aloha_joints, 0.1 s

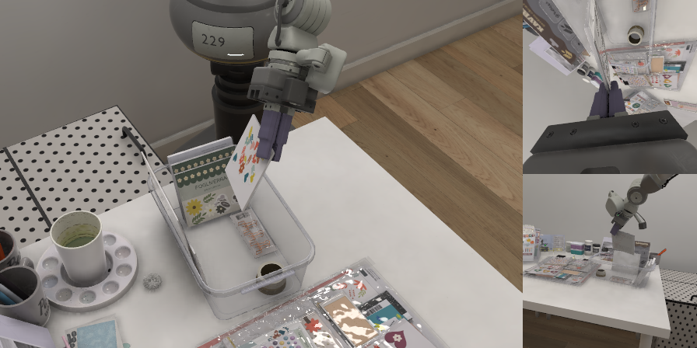R joints -39 48 -24 78 -24 20 14, 717 231 240, 70 -9 -71, -38 79 -48, 7. Torso joints 86. Camera 1540 411 1004, -70 -16 -69, -22 98 -1
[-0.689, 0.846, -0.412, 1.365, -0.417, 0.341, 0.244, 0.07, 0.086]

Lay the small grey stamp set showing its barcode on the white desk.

[-0.821, 0.732, -0.508, 1.599, -0.278, 0.197, 0.526, 0.00, 0.086]
